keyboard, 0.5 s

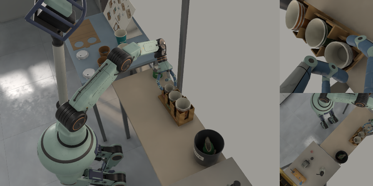R 103 1318 1125, 25 66 -71, -29 75 59, 71, tips 0 29 103, 44 25 148, -44 24 148. Base. Camera 1437, -5 77 63, 100 6 0

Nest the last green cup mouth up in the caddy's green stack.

> r10 i3 j1 x3 index -4 -2 0 middle 4 -2 0
